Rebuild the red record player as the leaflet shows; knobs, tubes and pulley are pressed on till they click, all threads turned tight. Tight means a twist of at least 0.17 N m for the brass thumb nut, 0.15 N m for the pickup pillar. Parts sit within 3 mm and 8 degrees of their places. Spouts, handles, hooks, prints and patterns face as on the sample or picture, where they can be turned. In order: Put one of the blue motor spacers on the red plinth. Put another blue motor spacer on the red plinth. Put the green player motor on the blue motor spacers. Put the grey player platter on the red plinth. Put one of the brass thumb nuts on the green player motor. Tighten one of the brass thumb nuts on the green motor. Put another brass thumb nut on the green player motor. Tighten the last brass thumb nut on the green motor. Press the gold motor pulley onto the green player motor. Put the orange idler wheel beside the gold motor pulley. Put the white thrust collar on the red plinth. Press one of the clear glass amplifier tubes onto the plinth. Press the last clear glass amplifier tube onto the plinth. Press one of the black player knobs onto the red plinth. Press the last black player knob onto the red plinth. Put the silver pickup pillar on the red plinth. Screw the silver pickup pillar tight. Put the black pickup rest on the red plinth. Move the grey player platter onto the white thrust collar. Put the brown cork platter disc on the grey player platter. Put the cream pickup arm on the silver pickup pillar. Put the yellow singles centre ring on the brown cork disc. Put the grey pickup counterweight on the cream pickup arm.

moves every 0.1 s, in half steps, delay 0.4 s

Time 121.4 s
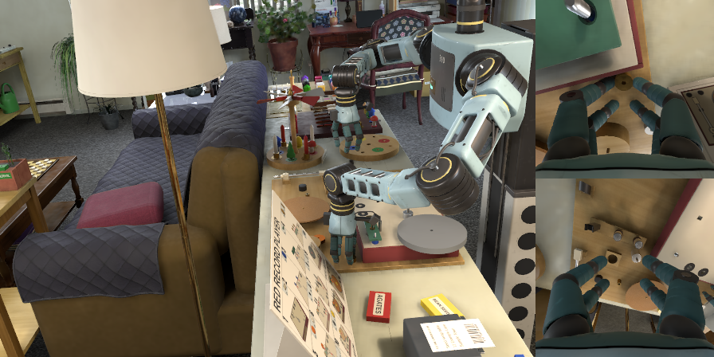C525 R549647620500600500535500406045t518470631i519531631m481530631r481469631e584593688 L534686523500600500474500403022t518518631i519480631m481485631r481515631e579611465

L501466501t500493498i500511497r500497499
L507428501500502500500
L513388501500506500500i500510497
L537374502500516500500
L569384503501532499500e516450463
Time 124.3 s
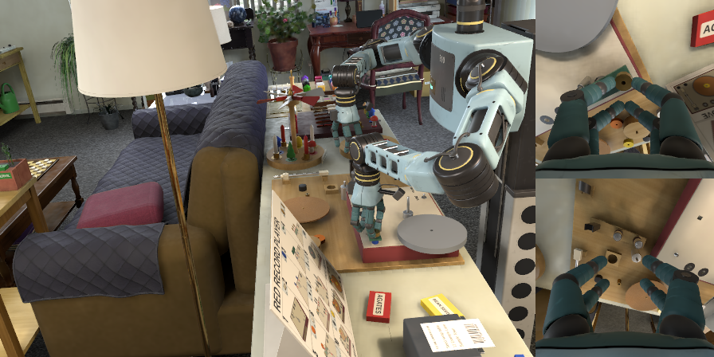C525 R549647620500600500535500406045t518470631i519531631m481530631r481469631e584593688 L550668524499600500449500414018t518515631i519481631m481492629r481507628e584603457

L501498499
hold
hold
hold
L501498501t500494498i500509497
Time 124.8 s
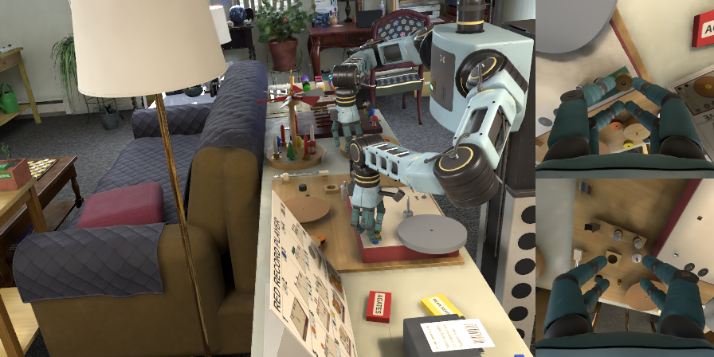C525 R549647620500600500535500406045t518470631i519531631m481530631r481469631e584593688 L550669524499600500449500414018t518516631i519481631m481492629r481507628e584603457

Lt500497499i500504499
L501496501t500501500i500499500m500499500r500501500
L503494500500502500500t500503500i500497500m500497500r500503500
L503486500500512500500t500504500i500496500m500495500r500505500
L506476500500528500500t500506500i500494500m500490502r500510502
L508476500500554500500t500504500i500497500m500490502r500510502
L513480498500578500500t500502500i500501500m500492502r500508502
L516490498500594500500m500495501r500505501
L516494498500602500500m500497501r500503501
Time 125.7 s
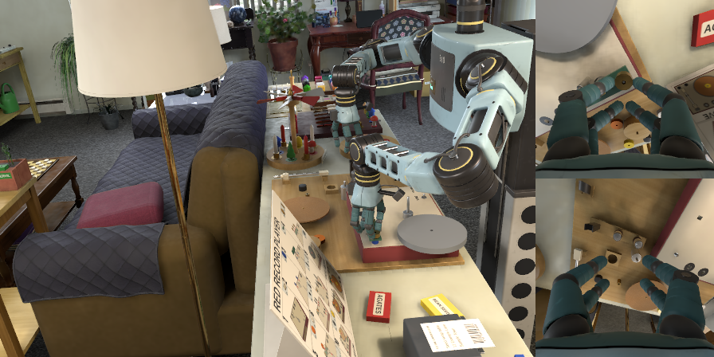C525 R549647620500600500535500406045t518470631i519531631m481530631r481469631e584593688 L550668524499600500449500414023t518518631i519479631m481491629r481509628e584603457

L517498500500606500500r500502501
L517500500500606500500m500498500
L517500500500606500500r500501500
L516500498500606500500m500499500
L516500498500608500500e497486497
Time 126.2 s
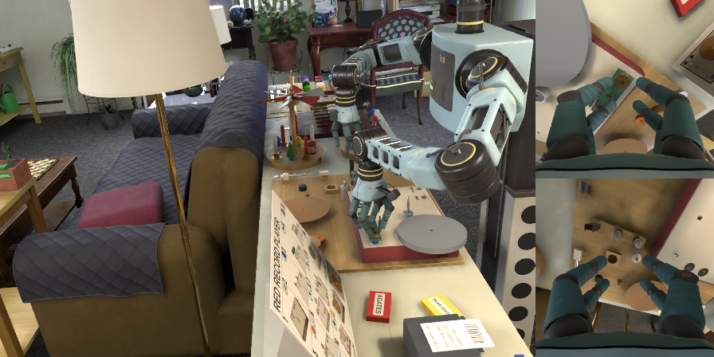C525 R549647620500600500535500406045t518470631i519531631m481530631r481469631e584593688 L552665524500600500413500451029t518522631i519477631m481480631r481520631e585600455

L516500498499608501500e496486499
L517500500499606501500
L517500500500604500500
L516502498500600500500
L514508500500592500500
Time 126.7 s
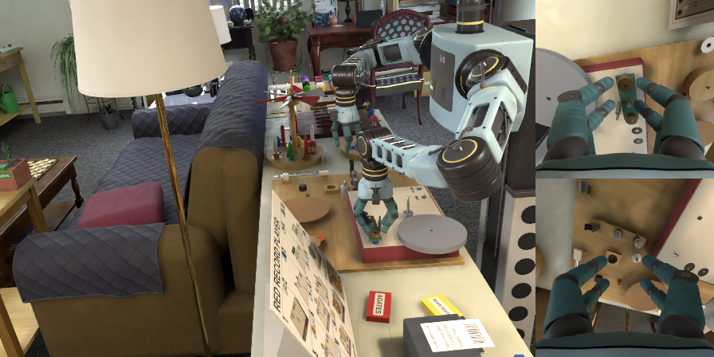C525 R549647620500600500535500406045t518470631i519531631m481530631r481469631e584593688 L555665524500600500403500524028t518522631i519478631m481478631r481521631e585598455

L511516500500576500500
L510522501500556500500
L506520500500534500500
hold
hold
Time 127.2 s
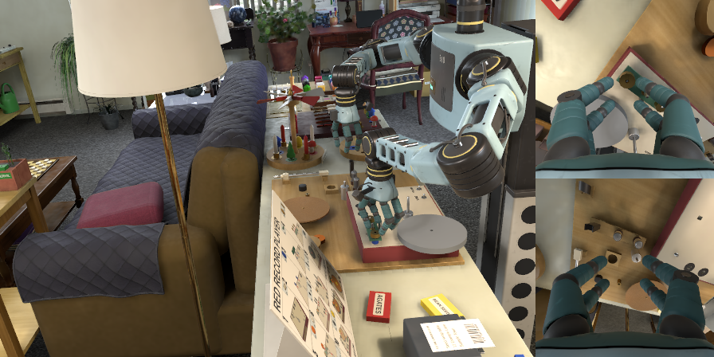C525 R549647620500600500535500406045t518470631i519531631m481530631r481469631e584593688 L558665524500600500443500582028t518522631i519478631m481478631r481521631e585596454

hold
hold
L503500500t500494500i500505500m500505500r500495500
L504500499
L504502499t500494500i500505500m500505500r500495500
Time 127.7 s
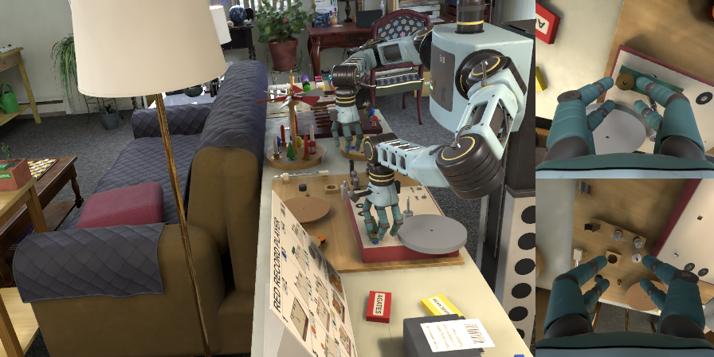C525 R549647620500600500535500406045t518470631i519531631m481530631r481469631e584593688 L558669524500600500466500594028t518522631i519478631m481478631r481521631e585597454

L503502497500508500500t500498499i500503499m500503499r500498499
L504502490500548500500t500493497i500509497m500509497r500492497
L504502484500594500500t500489495i500516494m500515494r500486494
L502500477500630500500t500488495i500517493m500515494r500485494
L498500476500646500500m500510495e507474487
L494500475500652500500m500505497r500494497
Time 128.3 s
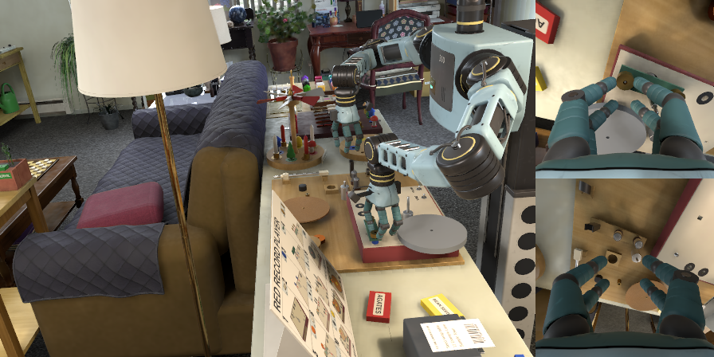C525 R549647620500600500535500406045t518470631i519531631m481530631r481469631e584593688 L559669524500600500466500594020t518518632i519482631m481483631r481517631e585597454

L488500478500652500500m500504498r500495498
L484500482500654500500t500490496i500515493r500496498
L481500488500654500500
L479498491500654500500
L479498496500646500500t500492497i500513495
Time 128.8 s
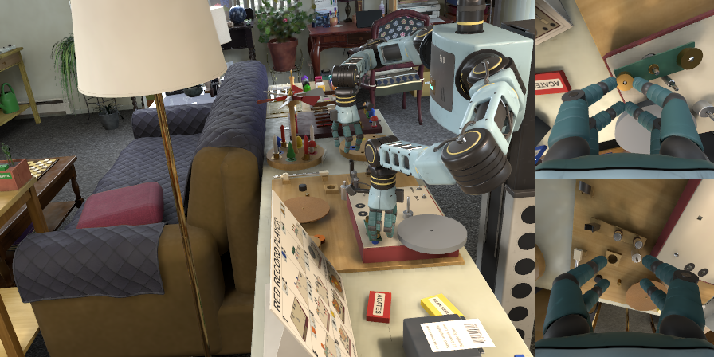C525 R549647620500600500535500406045t518470631i519531631m481530631r481469631e584593688 L558669520500600500545500589017t519517630i519484630m481494627r481506627e587593452

L484496499500606500500t500497499i500505498m500501499r500499499
L494494500500552500500t500501500i500499500m500499500r500501500
L507494498500474500500t500503500i500497500m500497500r500503500e500494500
L517496500500412500500t500504500i500497500m500497500r500503500
L523498502500370500500
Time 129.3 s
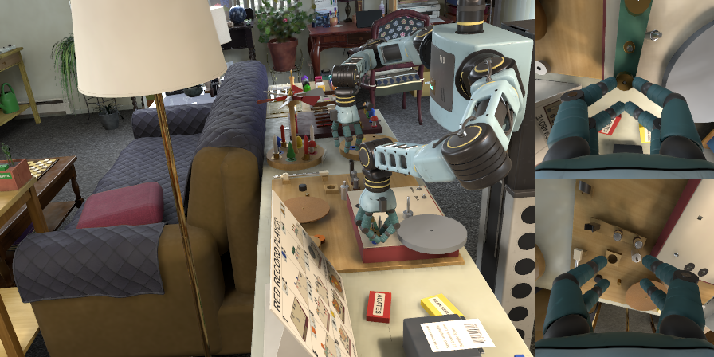C525 R549647620500600500535500406045t518470631i519531631m481530631r481469631e584593688 L554669517500600500600500503017t519516630i519483630m481494627r481506627e586591452

L524498507500354500500t500501500
L524498512500348500500m500493502r500507502
L522498515500348500500m500491503r500509503
L517500519499346501500t500501500m500491503r500509503
L512500522499346501500t500497501i500503501m500499503r500501503e487516510
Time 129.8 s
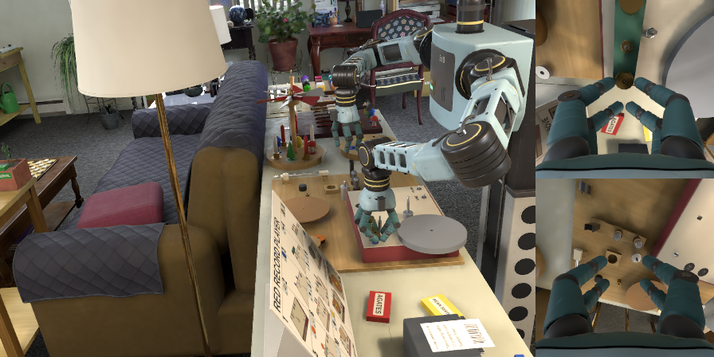C525 R549647620500600500535500406045t518470631i519531631m481530631r481469631e584593688 L555669517500600500599500517025t519521630i519479630m481491627r481509627e586591452

L508500524500346500500m500501502r500499502
L502500524500356500500i500504501
L500502517500394500500t500499500i500501500m500501500r500499500
L500504508500448500500t500495498i500507497m500507497r500493497
L503504494500524500500t500490496i500514494m500514494r500486494
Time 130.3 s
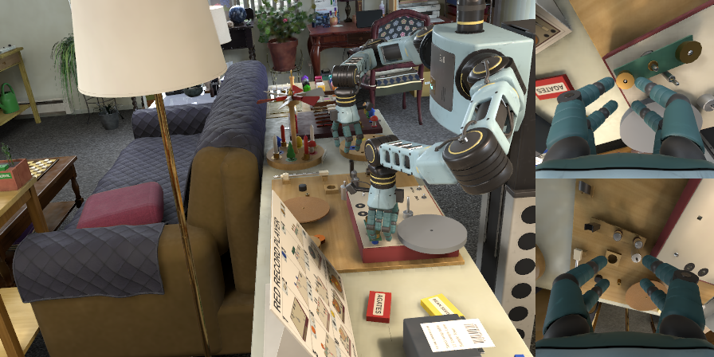C525 R549647620500600500535500406045t518470631i519531631m481530631r481469631e584593688 L559668521500600500533500595025t519521630i519479630m481482630r481518630e587594452

L504502484500588500500t500488495i500518492m500517492r500483492
L502500477500630500500
L498500476500646500500t500488496i500518493m500509496r500491496
L492500476500652500500
L488500478500652500500e501476493
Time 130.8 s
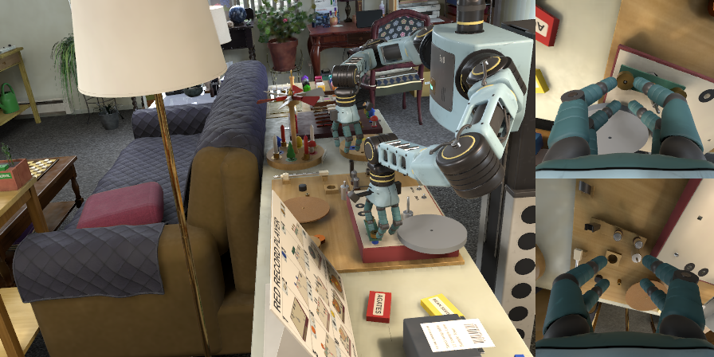C525 R549647620500600500535500406045t518470631i519531631m481530631r481469631e584593688 L559669524500600500469500595020t519518631i519482631m481487630r481513630e585597454

L484500482500654500500
L481500488500654500500
L480500492500654500500
L479500496500646500500
L484500499500606500500t500490496i500517493m500507497r500493497
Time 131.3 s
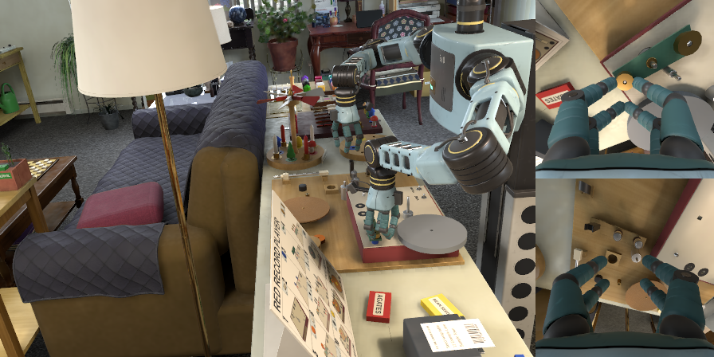C525 R549647620500600500535500406045t518470631i519531631m481530631r481469631e584593688 L558669519500600500563500577017t519517630i519483630m481494627r481506627e587593452

hold
L500500500500522500500t500490497i500516494r500494497
Lt499494498i500511496m500502499r500498499
L503500500t499495499i500510497m500500501r500500501
Lt499494498i500512496m500502499r500498499
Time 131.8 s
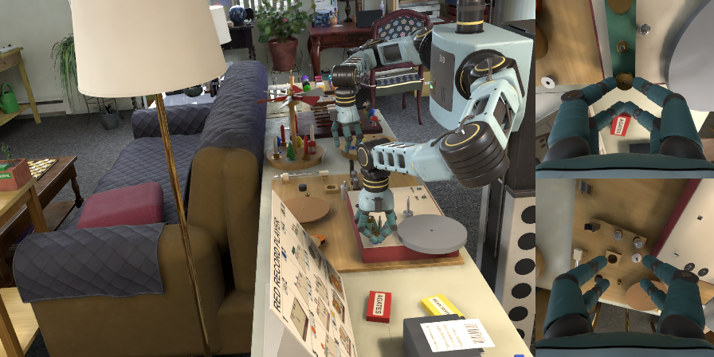C525 R549647620500600500535500406045t518470631i519531631m481530631r481469631e584593688 L553669517500600500599500487017t519516630i519483630m481494627r481506627e585590452

L503498500t500497499i500506498m500501499r500499499
L503496500t501500500i500501500m500501499r500499499
L507496498500474500500t501502500i500498500m500498500r500502500
L514496500500430500500t500504500i500496500m500496500r500504500
L521498501500386500500
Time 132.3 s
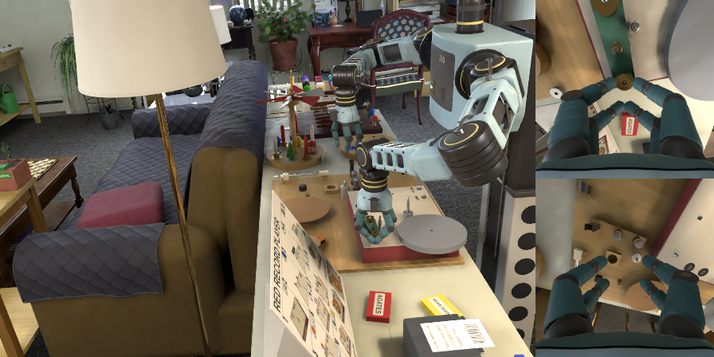C525 R549647620500600500535500406045t518470631i519531631m481530631r481469631e584593688 L553669518500600500598500478018t518517630i519482631m481493628r481507628e585590452

L524498504500360500500t500501500
L524500509500350500500i500501500m500493502r500507502e506510500
L520500514500348500500t500501500i500501500m500491502r500508502e497506503
L519500518500348500500m500491502r500509502e493510507
L515500522500348500500m500494502r500506502
